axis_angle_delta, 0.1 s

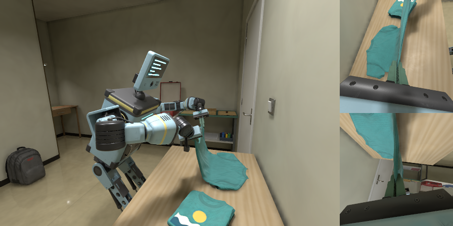R 506 -99 1019, 20 78 -59, -93 -3 -36, 3. L 506 207 1010, 22 -63 -74, -95 2 -30, 3. Base. Camera 630 -933 1346, -31 93 -20, 95 31 -2

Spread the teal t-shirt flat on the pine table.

right position: -2.3 0.0 -2.2; rotation: -0.52 0.85 -0.01 2.6; gripper: 0.0
left position: -2.4 0.0 -2.3; rotation: 0.17 0.99 -0.03 2.3; gripper: 0.0
